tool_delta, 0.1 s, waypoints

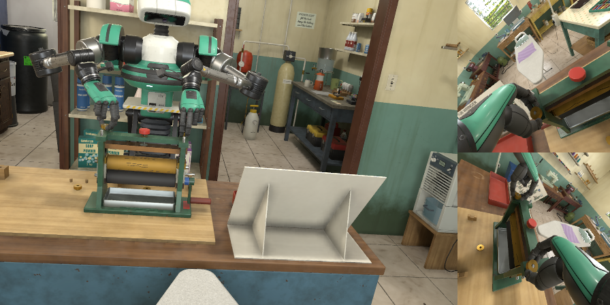R -352 351 1214, -2 100 -1, 86 1 -52, 19, tips 17 30 124, 23 63 125, 6 64 125, -9 41 57, -21 41 52. L -105 350 1242, -1 100 -1, -19 1 98, 21, tips 15 -29 124, 24 -65 125, 6 -65 125, -10 -41 57, -21 -41 52. Base. Camera 630, 4 31 95, 99 -12 0

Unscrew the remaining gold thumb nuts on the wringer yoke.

R498501501499500439486t499505499i500498500m500497499r499501499l500500500 L500498500499498439485t500498500i499502499m500502499r500499500l500500500 B500500500
